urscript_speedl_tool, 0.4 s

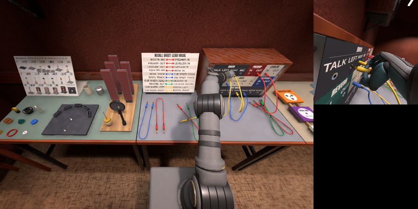R 460 486 669, 38 71 59, 88 -48 0, 0, tips 11 30 89, 15 48 91, 5 38 53. Base. Head 0 49. Camera 709, 0 75 66, 100 0 0

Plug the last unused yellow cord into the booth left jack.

speedl(in_tool([0.027, 0.001, 0.019, 0.00, 0.00, 0.00]), a=5)
rq_move(255)
set_thumb([0.001, -0.002, 0.003])
set_index([0.000, 0.002, 0.004])
set_middle([0.000, 0.000, 0.000])
set_base([-0.001, 0.001, -0.001])
set_head([0.00, 0.00])
